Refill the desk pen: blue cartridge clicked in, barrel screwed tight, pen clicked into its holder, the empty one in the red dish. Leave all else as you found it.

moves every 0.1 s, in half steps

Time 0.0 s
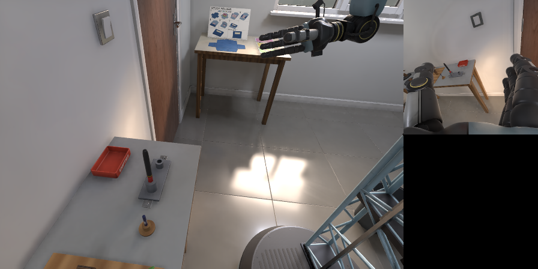C539 R562545427403517485493541591152t500408676i530590678m500590678r470590678e619418434

hold
Ri500503499r500503499
Ri500513494r500513494
Ri500520490r500520490
Ri500527483r500527483
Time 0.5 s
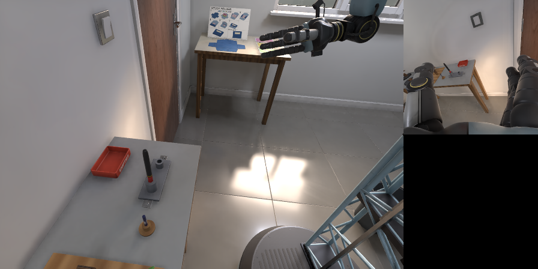C539 R562545427403517485493541591152t500408676i530606671m500590678r470606671e619418434

Ri500521485r500521485
Ri500514489r500514489
Ri500507494r500507494
hold
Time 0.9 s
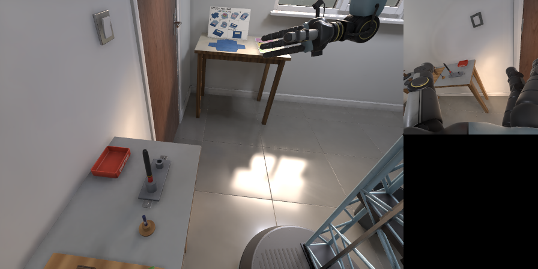C539 R562545427403517485493541591152t500407676i530624657m500590678r470624657e619418434

hold
Rt500504500m500497500
Rt500507500m500493500
Rt500510500m500490500
Rt500510499m500490499
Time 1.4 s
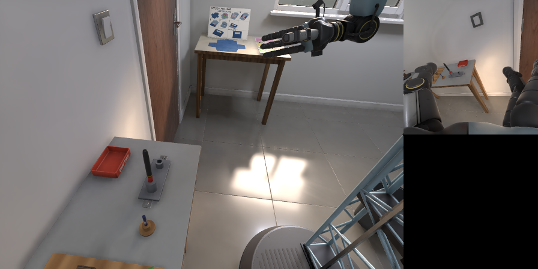C539 R562545427403517485493541591141t500416676i530625657m500581679r470625657e619418434

Rt500509499m500490499
Rt500508500m500490500
Rt500507500m500490500
Rt500506500m500489500
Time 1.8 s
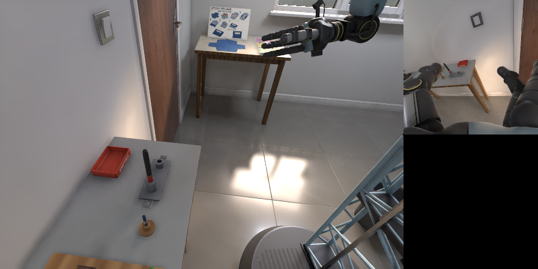C539 R562545427403517485493541591119t500426676i530625657m500568678r470625657e619418434

Rt500507500m500489500
Rt500507500m500489500
R498500498t500508499m500489500
R495502497t500509500m500495500
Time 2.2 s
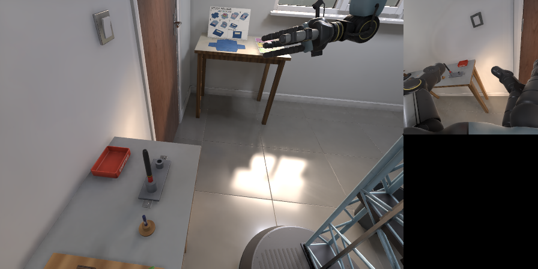C539 R561545427403517485493541591097t500434676i530625657m500554678r470625657e619418434

R493502495500498498500t500509500m500495500
R491502495t500509500e480496499
R489502496500496498500t500509500m500497500
R487504494502496498500t500500499i500499501m500495500r500499501
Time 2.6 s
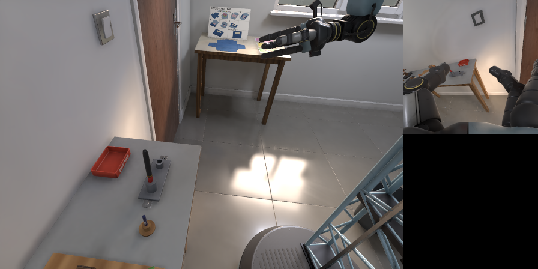C539 R560546426403518483492541591084t500444676i530625657m500551678r470625657e616418433

R485504494502496498500t500507500i500495504m500482498r500495504e476498500
R485504492501496496500t500499500i500501500m500501500r500501500e469498498
R480506489501496496500t500503500m500505500e465496497
R480506489501496496500t500504500m500507501e467498497
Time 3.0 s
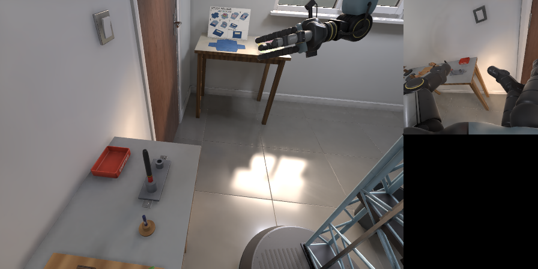C539 R556547424404521481490540591080t500445676i530624657m500548678r470624657e611417433

R480508487501494496500t500502500m500503500e463500497
R478508487501494496500e459496496
R474508486501494496500e455496495
R474508486501494494500m500501500e454498493
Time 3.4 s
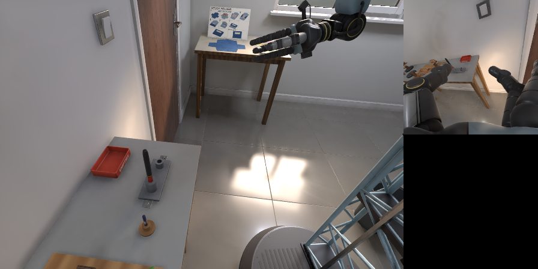C539 R552548421406524477488540591079t500447676i530625657m500550678r470625657e603417432

R473508484501492494500e450496491
R473508482503492493500e448498489
R471508482503492493500e450498489
R469508480503492493500e448498487
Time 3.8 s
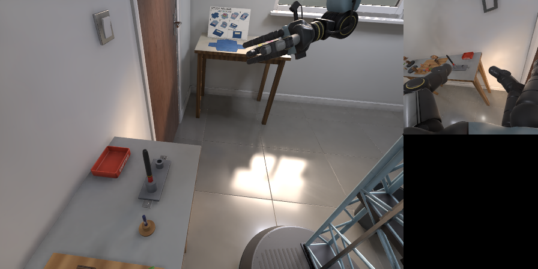C539 R546550418408528472484539591080t500447676i530625657m500550678r470625657e593417430

R469510480503492493500e445498486
R469510478503492493500e441498482
R468510476505490493500e441498480
R466508477505490493500e440496478
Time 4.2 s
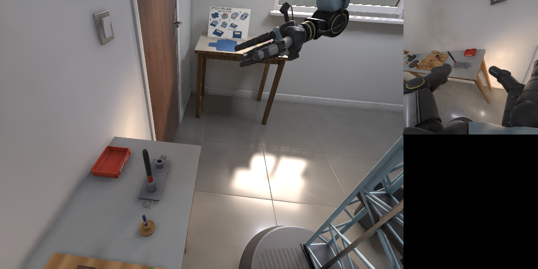C539 R540553413411533467480537591080t500447676i530625657m500550678r470625657e581416427

R466508477505490493500e440496476
R466510475505490493500e435498473
R466510473505490493500e433498469
R466510473505490493500e433494467
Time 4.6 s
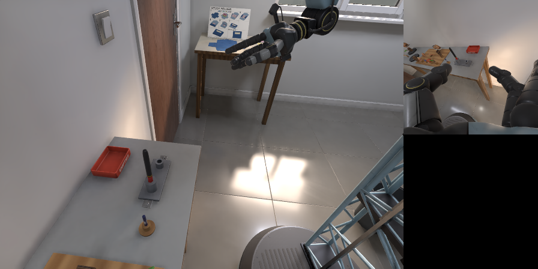C539 R533555408416538462476535590080t500447676i530625657m500550678r470625657e568416422

R466508473507488493500e434496465
R465508471507488493500e436496463
R465508471507488493500e438496461
R465508469507490493500e439494458
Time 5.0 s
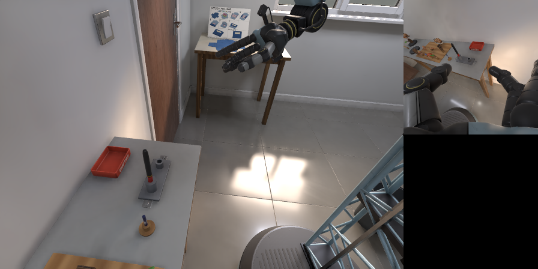C539 R526557402421544457470532590080t500447676i530625657m500550678r470625657e555415415

R465506469507488493500e437498455
R465508469507488495500e439496454
R465508469507488495500e440496452
R467506468509490495500e442496448
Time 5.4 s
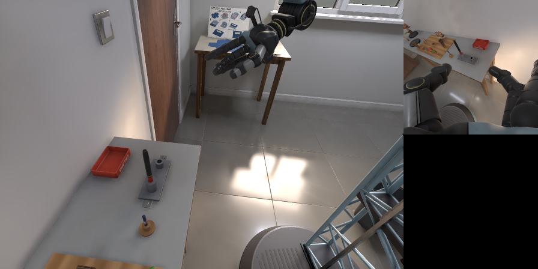C539 R520558396426549454464529588080t500447676i530625657m500550678r470625657e543415405

R469504466509488495500e444494446
R467504466509488495500e445494443
R467504466507488495500e447498445
R467504466507488495500e449496443
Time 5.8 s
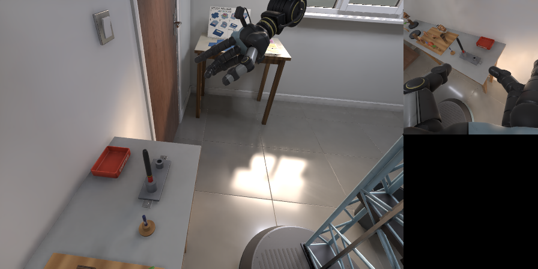C539 R513559389432554451457525587080t500447676i530625657m500550678r470625657e532414394

R469504466509488495500e451496440
R469502466510490497500e455496440
R471502466510490497500e456496438
R471502468510490497500e458496437
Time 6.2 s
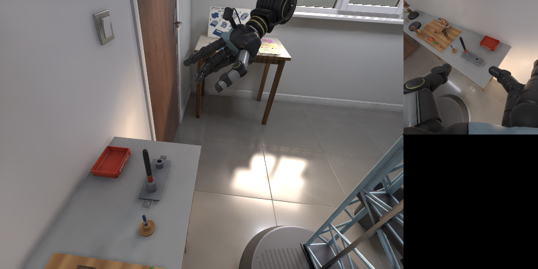C539 R507560383438560449451521585080t500447676i530625657m500550678r470625657e523413382

R471500468510488497500e462496437
R471500466510488499500e465496438
R473500466510490499500e466498436
R473498468508490499500e469496438
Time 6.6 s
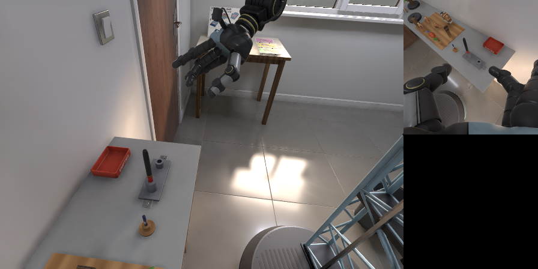C539 R502560376443564449445516582080t500447676i530625657m500550678r470625657e515412369

R475498467508490497500e473496439
R475498467508490499500e475494441
R477500469510490499500e477496441
R477498469508490499500e479498442
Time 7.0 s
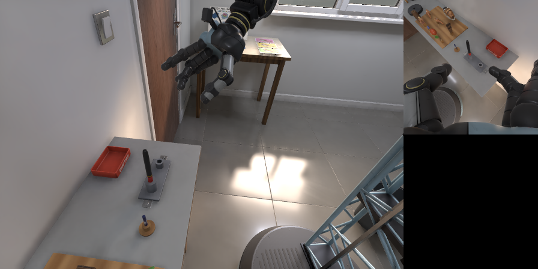C539 R497560370447568449439512578080t500447676i530625657m500550678r470625657e510411357

R477498469508492499500e484496446
R480496471508492501500e484498444
R482496472508492501500e486498447
R482496472506492501500e487498449
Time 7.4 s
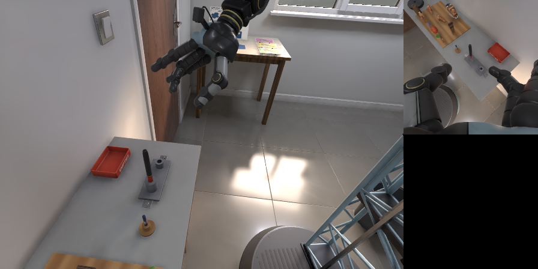C539 R493559364450570449434508575080t500447676i530625657m500550678r470625657e507411346

R482498472506492499500e489498453
R482498474506492499500e491498455
R482496476506494501500e491500455
R485496478506494501500e494498458
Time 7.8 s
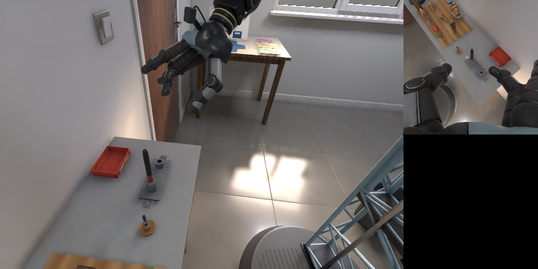C539 R489559359453572450431505572080t500447676i530625657m500550678r470625657e505410337

R487496480506494501500e495498464
R489498479504494501500e495498466
R489498481504496499500e497498468
R491498483504496499500e498498472
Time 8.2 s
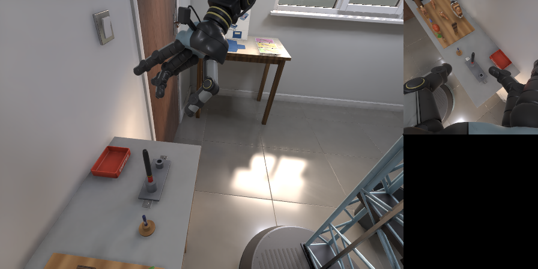C539 R487558355455574450428502569080t500447676i530625657m500550678r470625657e504410329

R492496485e498498474
R492496487502496502500e497500478
R492498489e500498484
R495498491502498502500e500498484
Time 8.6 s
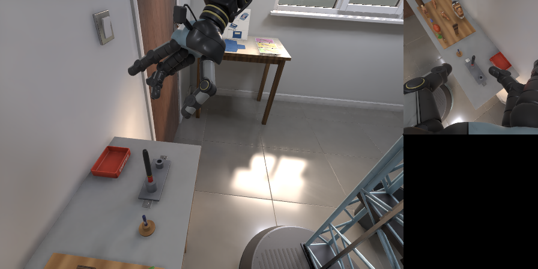C539 R485558352455574450427501568080t500447676i530625657m500550678r470625657e504409325

R497500492502498500500
R497498494
hold
hold
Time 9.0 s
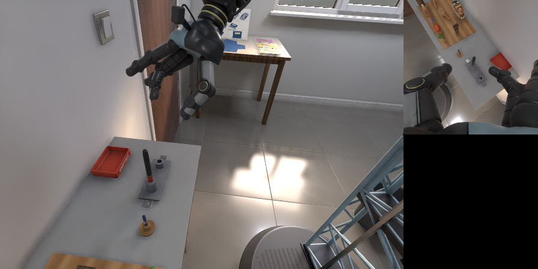C539 R485558352456575451426500567080t500447676i530625657m500550678r470625657e504409323

R500500500
hold
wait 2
R497500494514500488500t500502500m500498500
R493502491528500474500t500505500m500495500
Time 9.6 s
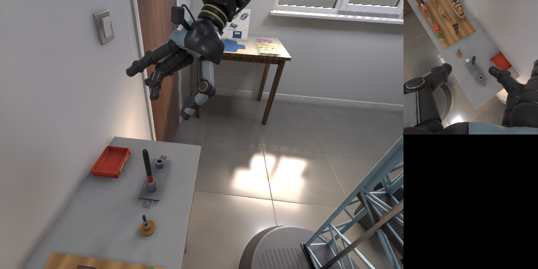C539 R485558352458577453426501567079t500447676i530625657m500550678r470625657e504408320

R487502484533508465500t500509500m500491500e517472368
R487506484533518461500t500511500m500489500e521478370
R488506488532522459500t500512500m500489500e527472395
R486506490529526461500t500512500m500489500e529472421
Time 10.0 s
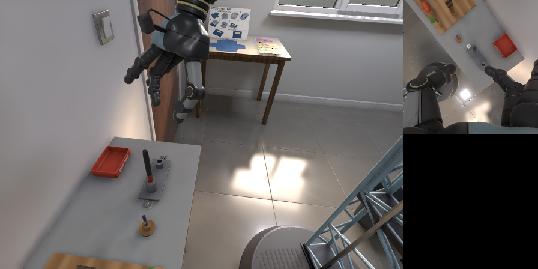C539 R483560349477594474433504574058t500458676i530625657m500539678r470625657e508403298

R486504490524532468500t500502500m500497500
R488508488521538475500t500510498i500496504m500484497r500496504
R488506488519540477500t500503500i500500501m500498500r500500501
R488508490515544480500t500502500m500498500
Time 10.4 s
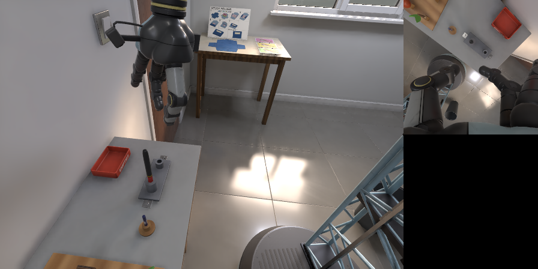C539 R481561348492599491455504589037t500466675i530624658m500527677r470624658e511403284

R488512488512552484500t500510498i500499501m500487497r500499501e500544433
R486514488508562489500t500501500i500501499m500501501r500501499e499546437
R486516486507568491500t500500501e498546446
R486518486503574495500e498540462
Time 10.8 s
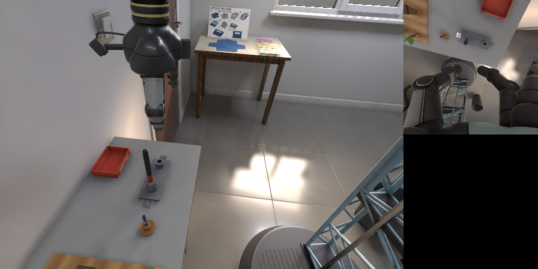C539 R479563346500600499496501600034t500469675i530623658m500527678r470623658e511412272

R484520486502578498500i500502498r500502498e498536470
R484520486500582500500e497534476
R484520486500582500500e497534476
R486524486500582500500e495534481
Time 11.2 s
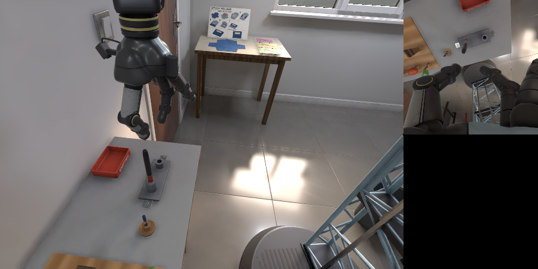C539 R475567343500600500550500586039t500467676i530623659m500530678r470623659e510419266

R486522488500582500500e497532480
R484522488500582502500e498530484
R488522488500582500500e498532484
R488522490500584500500e496528488
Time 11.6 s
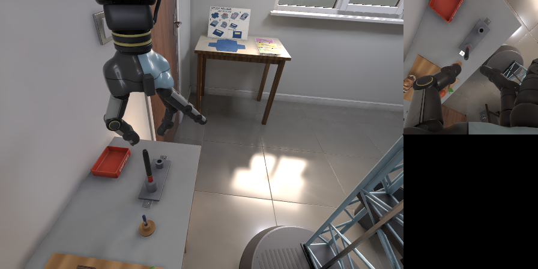C539 R473572340501600500590499544039t500467676i530623659m500530678r470623659e510426262

R489520492500584500500e497526490
R491522493500584500500e497526490
R495520495500582500500e497526492
R497516496500572502500e499520492
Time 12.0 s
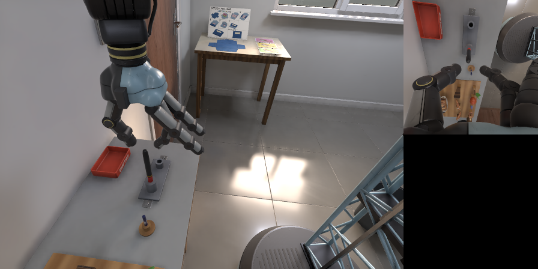C539 R471576339501600500599499486039t500467676i530623659m500530678r470623659e509431261

R498512498500556502500e499512496
R498506500500530500500e498506500
R500502500500510500500
hold
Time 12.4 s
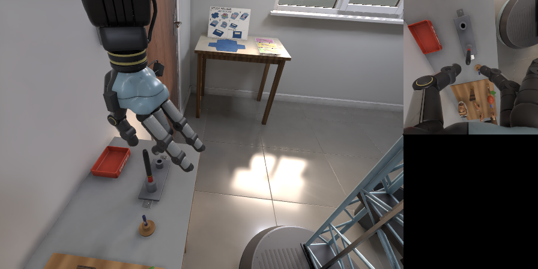C539 R470578339500600500592500461039t500467676i530623659m500530678r470623659e509433260

hold
hold
hold
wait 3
R497512505t500505500i500502498m500496500r500502498
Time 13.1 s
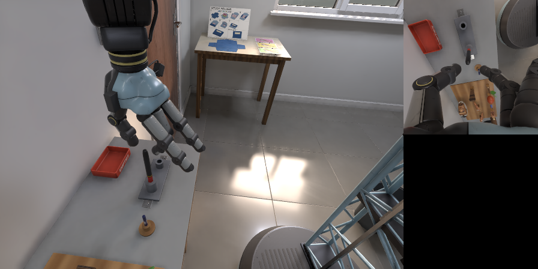C539 R470578338500600500592500461039t500467676i530623659m500530678r470623659e509433260

R495526509t500506500m500495500
R493540509t500506500m500494500e486534514
R495544509t500506500m500494500e487538510
R497540505t500506500m500495500e489532510
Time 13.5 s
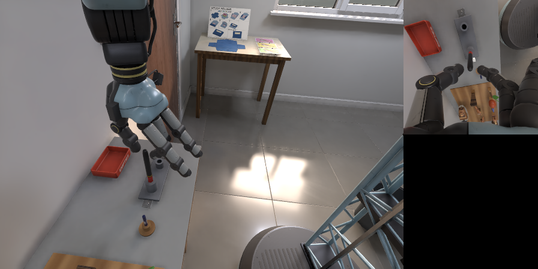C539 R469585340500600500592500461026t500474676i530622660m500523678r470622660e506438262

R499532504t500506500m500494500e491524509
R498520502t500506500m500494500e495516505
Rt500506500m500494500e498510500
Rt500506500m500494500
